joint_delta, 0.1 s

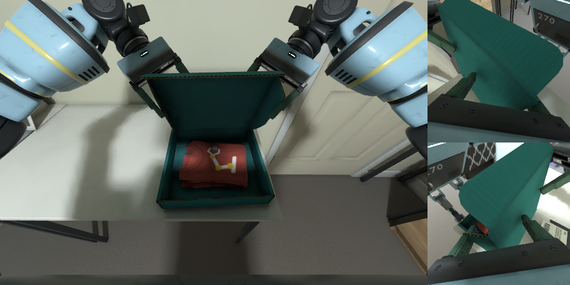R joints 122 31 -65 76 129 -98 -87, 533 -103 233, -41 63 -66, 67 70 26, 96. L joints 124 29 -68 74 130 -98 -89, 534 86 234, -42 -61 -67, -65 72 -25, 95. Torso joints 275. Base. Head 0 49. Camera 232 0 423, 66 0 -75, 0 -100 0

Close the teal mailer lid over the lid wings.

R504491496493500482491514 L500500500499499500498499
